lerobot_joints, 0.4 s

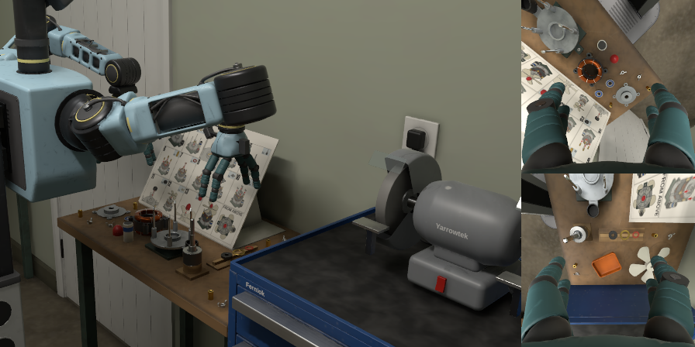R joints 126 58 -124 124 104 -78 58, 394 -216 203, 0 0 -100, 100 1 0, 112, tips 19 -66 131, 19 66 131, -19 66 131, -19 -66 131. L joints 118 46 -111 133 104 -77 37, 333 124 201, 0 0 -100, -71 71 0, 112, tips 19 66 131, 19 -66 131, -19 -66 131, -19 66 131. Torso joints 727. Base. Camera -509 -1252 705, 66 68 -32, 73 -68 3
{"right_j1.pos": 126.3, "right_j2.pos": 58.1, "right_j3.pos": -124.1, "right_j4.pos": 123.7, "right_j5.pos": 104.0, "right_j6.pos": -78.3, "right_j7.pos": 58.2, "right_grip.pos": 100, "right_thumb_x.pos": 18.6, "right_thumb_y.pos": -65.9, "right_thumb_z.pos": 131.1, "right_index_x.pos": 18.6, "right_index_y.pos": 65.8, "right_index_z.pos": 131.2, "right_middle_x.pos": -18.6, "right_middle_y.pos": 65.7, "right_middle_z.pos": 131.2, "right_ring_x.pos": -18.6, "right_ring_y.pos": -65.7, "right_ring_z.pos": 131.2, "left_j1.pos": 117.6, "left_j2.pos": 46.0, "left_j3.pos": -110.9, "left_j4.pos": 132.8, "left_j5.pos": 103.5, "left_j6.pos": -77.1, "left_j7.pos": 36.8, "left_grip.pos": 100, "left_thumb_x.pos": 18.6, "left_thumb_y.pos": 66.1, "left_thumb_z.pos": 131.1, "left_index_x.pos": 18.6, "left_index_y.pos": -66.1, "left_index_z.pos": 131.0, "left_middle_x.pos": -18.6, "left_middle_y.pos": -66.1, "left_middle_z.pos": 131.0, "left_ring_x.pos": -18.6, "left_ring_y.pos": 66.1, "left_ring_z.pos": 131.0, "t1.pos": 726.5, "forward.pos": 0.0, "left.pos": 0.0, "turn_left.pos": 0.0}

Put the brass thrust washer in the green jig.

{"right_j1.pos": 124.4, "right_j2.pos": 56.9, "right_j3.pos": -124.5, "right_j4.pos": 122.7, "right_j5.pos": 102.7, "right_j6.pos": -76.6, "right_j7.pos": 58.4, "right_grip.pos": 81, "right_thumb_x.pos": 18.6, "right_thumb_y.pos": -52.6, "right_thumb_z.pos": 131.3, "right_index_x.pos": 18.6, "right_index_y.pos": 53.8, "right_index_z.pos": 131.2, "right_middle_x.pos": -18.6, "right_middle_y.pos": 53.7, "right_middle_z.pos": 131.2, "right_ring_x.pos": -18.6, "right_ring_y.pos": -53.8, "right_ring_z.pos": 131.2, "left_j1.pos": 116.4, "left_j2.pos": 46.3, "left_j3.pos": -112.1, "left_j4.pos": 133.6, "left_j5.pos": 101.4, "left_j6.pos": -76.1, "left_j7.pos": 37.5, "left_grip.pos": 81, "left_thumb_x.pos": 18.6, "left_thumb_y.pos": 52.7, "left_thumb_z.pos": 131.2, "left_index_x.pos": 18.6, "left_index_y.pos": -53.1, "left_index_z.pos": 131.2, "left_middle_x.pos": -18.6, "left_middle_y.pos": -53.0, "left_middle_z.pos": 131.2, "left_ring_x.pos": -18.6, "left_ring_y.pos": 53.0, "left_ring_z.pos": 131.2, "t1.pos": 726.5, "forward.pos": 0.0, "left.pos": 0.0, "turn_left.pos": 0.0}
